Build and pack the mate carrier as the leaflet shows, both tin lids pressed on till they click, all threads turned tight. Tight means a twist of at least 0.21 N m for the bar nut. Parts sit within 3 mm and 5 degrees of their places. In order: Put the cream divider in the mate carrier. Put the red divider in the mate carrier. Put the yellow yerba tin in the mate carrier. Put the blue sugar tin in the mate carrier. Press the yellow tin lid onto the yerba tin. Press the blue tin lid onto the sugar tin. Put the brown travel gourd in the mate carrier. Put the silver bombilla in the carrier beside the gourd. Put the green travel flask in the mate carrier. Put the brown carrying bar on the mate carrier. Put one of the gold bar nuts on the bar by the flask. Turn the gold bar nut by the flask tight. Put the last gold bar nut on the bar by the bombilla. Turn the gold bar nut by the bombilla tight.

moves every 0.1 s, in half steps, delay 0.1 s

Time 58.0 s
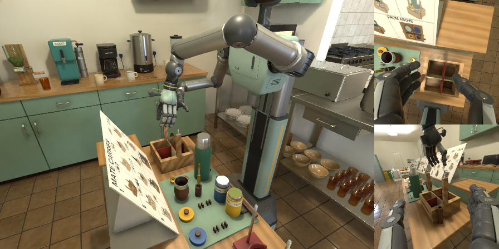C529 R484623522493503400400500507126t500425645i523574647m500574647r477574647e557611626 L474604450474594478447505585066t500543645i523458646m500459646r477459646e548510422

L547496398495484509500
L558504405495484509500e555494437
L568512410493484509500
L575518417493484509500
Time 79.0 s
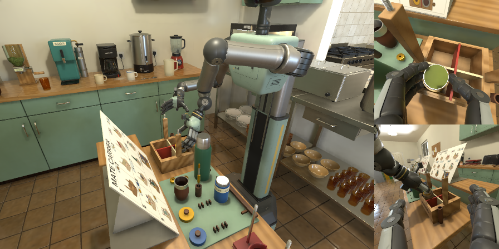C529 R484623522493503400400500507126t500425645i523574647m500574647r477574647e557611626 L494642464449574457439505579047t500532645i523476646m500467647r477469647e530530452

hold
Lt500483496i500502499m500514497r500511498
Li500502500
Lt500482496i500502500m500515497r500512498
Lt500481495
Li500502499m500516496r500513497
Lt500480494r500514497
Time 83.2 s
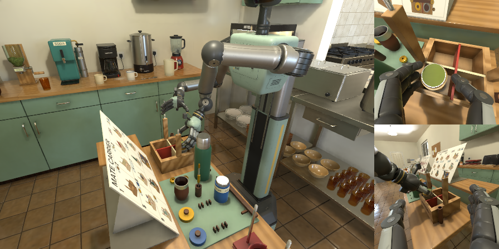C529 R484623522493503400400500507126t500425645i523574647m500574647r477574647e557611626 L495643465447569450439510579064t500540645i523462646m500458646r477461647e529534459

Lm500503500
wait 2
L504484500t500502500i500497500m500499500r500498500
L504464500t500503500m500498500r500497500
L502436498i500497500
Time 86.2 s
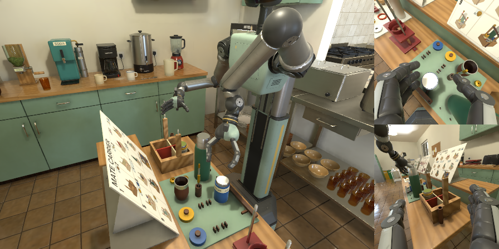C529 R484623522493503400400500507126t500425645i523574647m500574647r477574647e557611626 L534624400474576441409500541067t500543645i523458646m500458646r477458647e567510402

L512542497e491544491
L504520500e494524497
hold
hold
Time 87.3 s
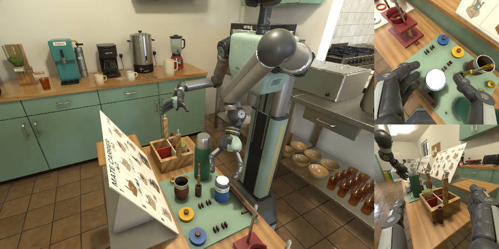C529 R484623522493503400400500507126t500425645i523574647m500574647r477574647e557611626 L537634400475576441408500539067t500543645i523458646m500458646r477458647e564520399

hold
L504512502
L506524501
L504530502500498500500
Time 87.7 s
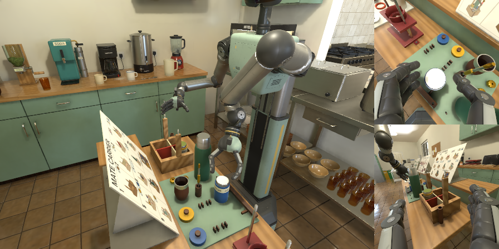C529 R484623522493503400400500507126t500425645i523574647m500574647r477574647e557611626 L537636400475576441408500539067t500543645i523458646m500458646r477458647e563522399

L502534502
L502530500e492534499
L504522500e498528496
L504512500e500516498
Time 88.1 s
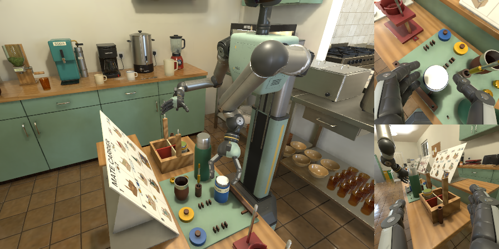C529 R484623522493503400400500507126t500425645i523574647m500574647r477574647e557611626 L537643400475576440408500538067t500543645i523458646m500458646r477458647e561529399

hold
hold
hold
hold
Lt500496500i500504500m500504500r500503500
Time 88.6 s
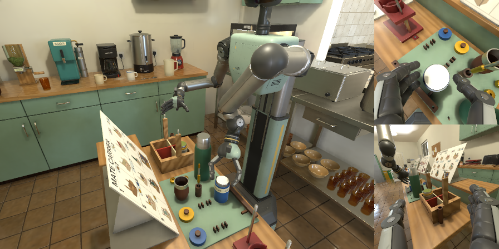C529 R484623522493503400400500507126t500425645i523574647m500574647r477574647e557611626 L537643400475576440408500538067t500543645i523458646m500458646r477458647e561529399

Lt500493500i500507500m500507500r500507500
Lt500490500i500510500m500510500r500510500
Lt500488500i500511500m500511500r500511500
Lt500497500i500501500m500502500r500502500
Lt500488498i500504499m500506499r500505499
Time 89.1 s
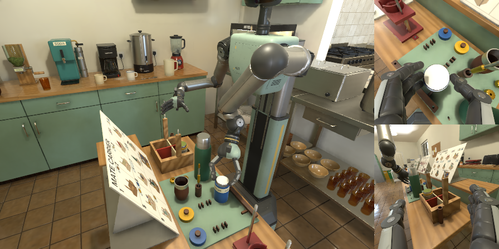C529 R484623522493503400400500507126t500425645i523574647m500574647r477574647e557611626 L537643400475576440408500538050t500535645i523468647m500467647r477467647e561529399

Lt500477493i500509498m500512497r500510497
Lt500470489i500514497m500517496r500515496
Lt500473490
Lt500472490i500509498m500523495r500520496
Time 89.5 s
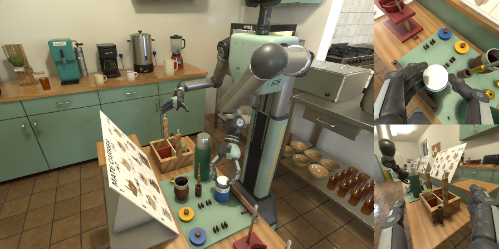C529 R484623522493503400400500507126t500425645i523574647m500574647r477574647e557611626 L537643400475576440408500538047t500530644i523479644m500465647r477467646e561529399

Lt500474491
Lt500475492i500502500r500520496
Lt500477493m500523495r500519496
L502490500t500478494i500498501m500522496r500518496
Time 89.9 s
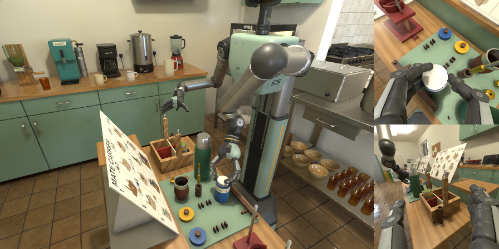C529 R484623522493503400400500507126t500425645i523574647m500574647r477574647e557611626 L537643400475576440408500538047t500530644i523484643m500465647r477467647e561529399

L502472500t500479494m500521496
L507448509500492500500m500520496r500516497
L517426526500480500500t500480494i500498500m500519496e475438543
L527426547500462500500r500515497e441420587
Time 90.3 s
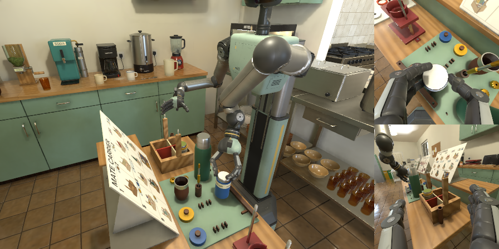C529 R484623521493503400400500507126t500425645i523574647m500574647r477574647e557611626 L539634402479577439405500532047t500530644i523482644m500466647r477468647e560521402

L538442570498442500500t500481495e419422624
L547460581498428500500e429436635
L552468587498422500500e452452610
L547472581500424498500e477472565
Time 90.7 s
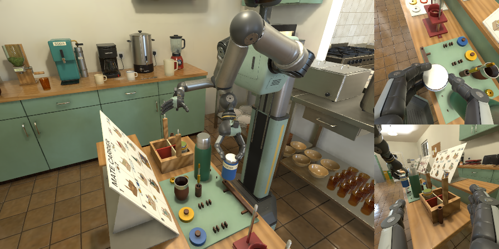C529 R483623522493503400400500507126t500425645i523574647m500574647r477574647e557611626 L548624418509576436401499485047t500531644i523481644m500466647r477468647e547507427

L539474580502424498500e489472547
L523472576502422500500e499478528
L502468574500424500500e505490506
L484466572502424500500e505500491
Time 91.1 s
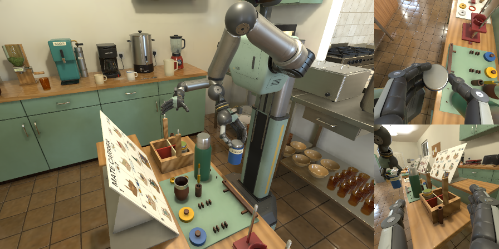C529 R484623522493503400400500507126t500425645i523574647m500574647r477574647e557611626 L554619433538576448420499440047t500531645i523481644m500466647r477468647e546503433

L465462568502424500500e503500492
L451460566502422500500e501492506
L441458565502424500500e499496508
L437456563502426500500e499508494
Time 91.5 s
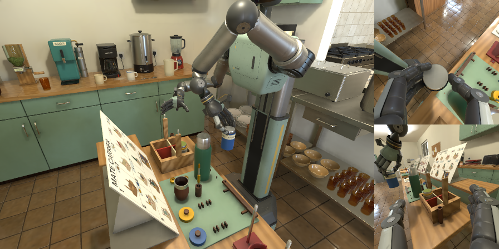C529 R484623522493503400400500507126t500425645i523574647m500574647r477574647e557611626 L544610450561577480471499404047t500531645i523481644m500466647r477468647e547501433

L435456564502424500500e500516480
L438460557500426500500e505510477
L438460555500424500500e510516465
L437460551502426500500e514530448
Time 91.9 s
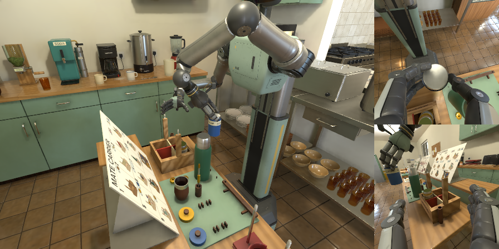C529 R484623522493503400400500507126t500425645i523574647m500574647r477574647e557611626 L530601464562577516526499404047t500531645i523481644m500466647r477468647e548504427

L430462544502426502500e517542436
L425466531502426502500t500481495i500499501m500518496r500513497e521548433
L420470519502424502500
L417474509500424500500
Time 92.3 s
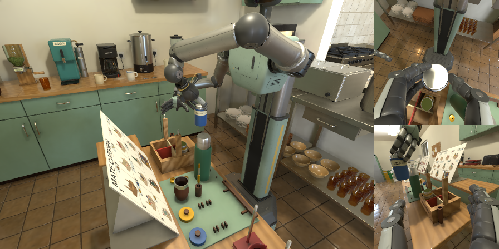C529 R484623522493503400400500507126t500425645i523574647m500574647r477574647e557611626 L515595472547577543568500427047t500531645i523481644m500466647r477468647e551511417

L413476500500424500500
L407478494502424502500
L405480493502424502500
L407482492500424502500m500517496
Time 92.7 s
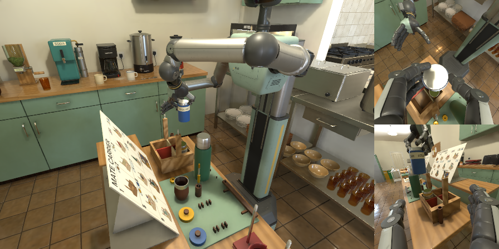C529 R484623522493503400400500507126t500425645i523574647m500574647r477574647e557611626 L492590473513577563598499481047t500531645i523480645m500466647r477468647e557525404

L409484494500424504500t500482495
L411502496500428504500
L421536497500438502500
L439570497500452502500
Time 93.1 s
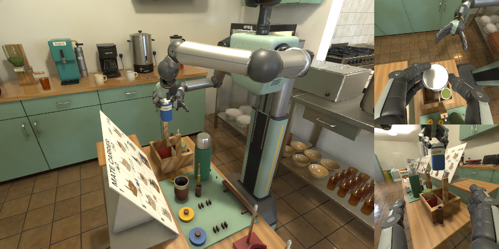C529 R484623522493503400400500507126t500425645i523574647m500574647r477574647e557611626 L472592471480577560595500532047t500531645i523480645m500466647r477468647e558535401

L470594499500474502500e496560500
L492608501e496556502
L502604500e496550504
L506588499
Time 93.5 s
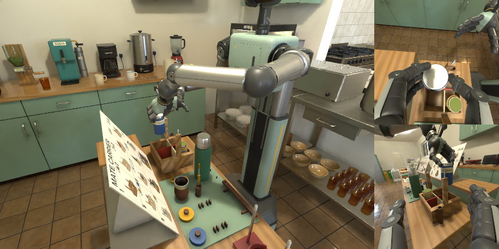C529 R484623522493503400400500507126t500425645i523574647m500574647r477574647e557611626 L468614471473577558590500543047t500531645i523480645m500466647r477468647e557547401

L504560502
L502534502
hold
L504500500
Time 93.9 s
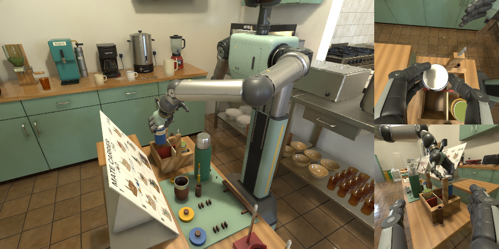C529 R484623522493503400400500507126t500425645i523574647m500574647r477574647e557611626 L468623471473577558590500543047t500531645i523480645m500466647r477468647e557552402

hold
hold
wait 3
L506506499500498504500
L510516501503498506500
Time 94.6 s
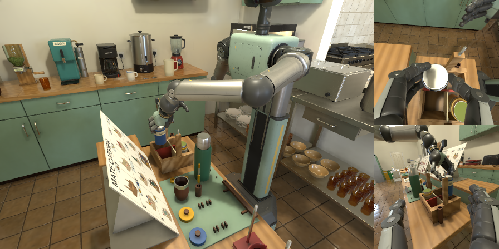C529 R484623522493503400400500507126t500425645i523574647m500574647r477574647e557611626 L468623471472577558590501543047t500531645i523480645m500466647r477468647e558553401

L510518501
L504514500
L502514500
L502518500
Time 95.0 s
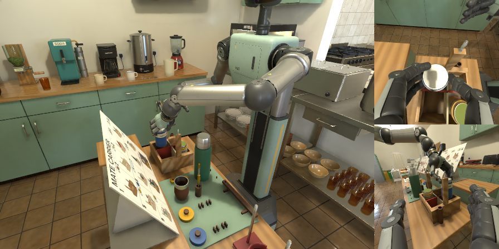C529 R484623522493503400400500507126t500425645i523574647m500574647r477574647e557611626 L469627472470576558590502543047t500531645i523480645m500466647r477468647e559555401

L502528500
L502536500
L504542500
L504542500e497518508
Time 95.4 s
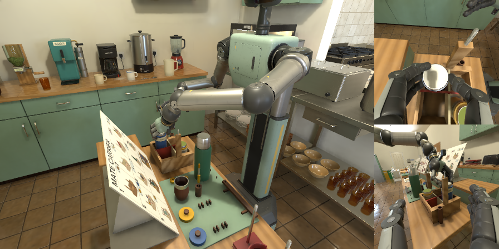C529 R484623522493503400400500507126t500425645i523574647m500574647r477574647e557611626 L468633472470576558590502543047t500531645i523480645m500466647r477468647e558559402

L502536500e491516511
L502532500e493516511
L504522498e497512506
L504512498
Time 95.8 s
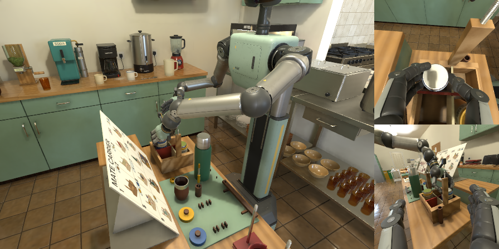C529 R484623522493503400400500507126t500425645i523574647m500574647r477574647e557611626 L468642472470576558590502543047t500531645i523480645m500466647r477468647e558563404

hold
hold
hold
L502500500t500491498m500509498r500507499
Lt500501500m500501500r500501500
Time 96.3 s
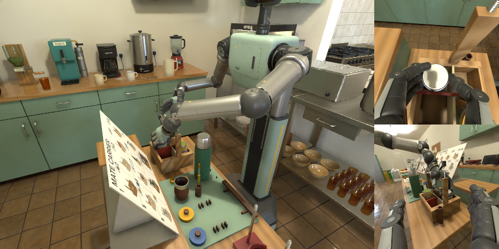C529 R484623522493503400400500507126t500425645i523574647m500574647r477574647e557611626 L468644472470575558590502543047t500531645i523480645m500466647r477468647e558564404

L504500500i500499500m500499500r500499500
hold
Lt500500499i500498500m500499500r500499500
Lt500501500i500498500m500499500r500499500
Lt500505500i500494500m500495500r500495500
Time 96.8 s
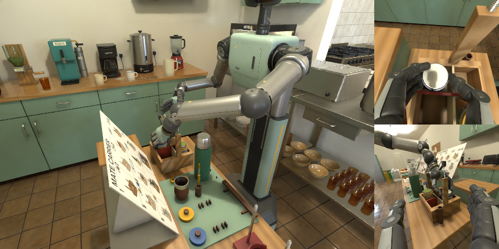C529 R484623522493503400400500507126t500425645i523574647m500574647r477574647e557611626 L469644472470576558590502543052t500533644i523479645m500464647r477466647e558564404

Lt500509500i500487501m500492499r500493499
Li500485501
Lt500504500i500488501m500498500r500498500
Lm500502500
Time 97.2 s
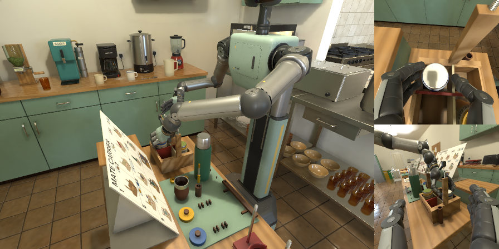C529 R484623522493503400400500507126t500425645i523574647m500574647r477574647e557611626 L469644472470576558590502543066t500540644i523464646m500457646r477460646e558564404

Lm500503500
Lm500503500r500501500
hold
Lm500502500
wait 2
L502480500
